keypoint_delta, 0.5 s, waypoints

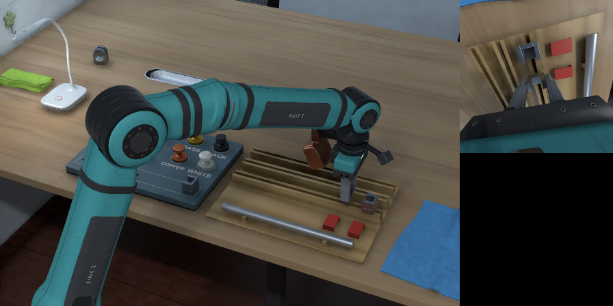R 258 1116 1405, 0 100 0, -43 0 -90, 35. Camera 1935, -1 58 81, 100 2 0

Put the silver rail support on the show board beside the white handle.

R424435520497499492505499509
